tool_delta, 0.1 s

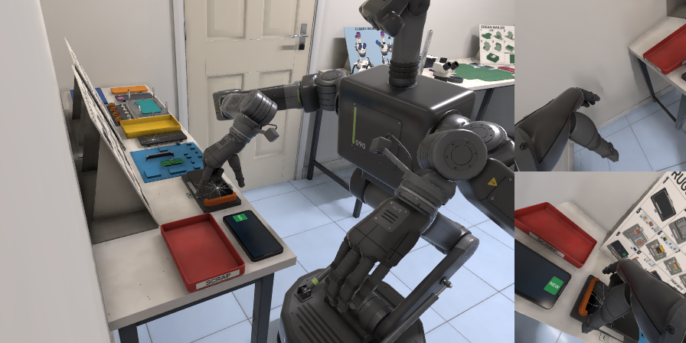R -67 491 778, 0 100 0, -88 0 -47, 72, tips 15 -12 123, 15 106 124, 6 43 74, -10 40 66, -21 39 60. L 180 403 402, 0 100 0, 86 0 52, 96, tips 15 12 123, 21 -106 124, 4 -106 125, -13 -107 122, -28 -104 102. Base. Camera 1341, 3 49 87, 100 -6 0

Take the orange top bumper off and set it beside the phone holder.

R500500505500500499499t500500499i500500500m500500500r500500500l500500500 L500500500500500500500 B500500500
